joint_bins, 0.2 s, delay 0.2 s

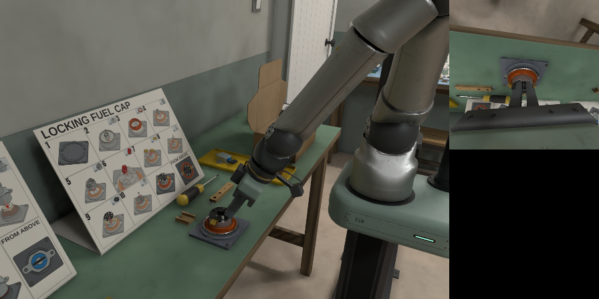R joints -18 32 -62 144 -66 -9 111, 300 -286 865, 10 -47 -87, 97 22 0, 8. Torso joints 487. Base. Camera 915 37 1327, -80 -45 -40, -49 87 1

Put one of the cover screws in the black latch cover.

128 129 127 128 129 126 127 19 128 128 128 128
